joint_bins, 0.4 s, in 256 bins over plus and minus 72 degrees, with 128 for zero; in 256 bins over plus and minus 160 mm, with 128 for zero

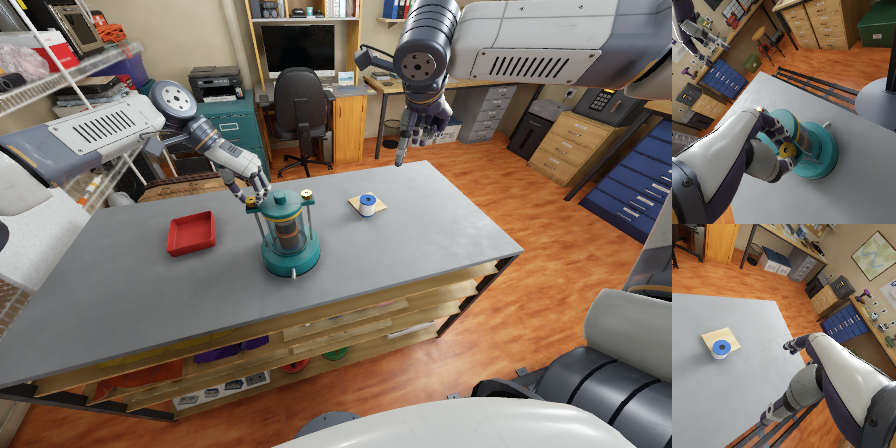R joints 139 48 -122 107 85 -94 99, 535 -299 333, 0 0 -100, 65 -76 0, 96, tips 15 -12 123, 24 105 124, 6 106 125, -10 40 66, -21 39 60. L joints 101 25 -97 65 135 -80 -73, 589 69 229, 0 1 -100, 35 94 1, 17, tips 14 -32 124, 24 -64 125, 6 -63 124, -10 -40 62, -21 -40 56. Torso joints 675. Base. Camera 128 -20 569, 68 -18 -71, -26 -97 0

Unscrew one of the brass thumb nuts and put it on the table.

128 128 128 128 128 128 128 255 128 128 128 128 128 128 128 128 128 128 128 128 128 128 128 150 140 101 166 101 179 218 6 128 128 128 128 128 128 128 128 128 128 128 126 128 128 126 128 128 128 128
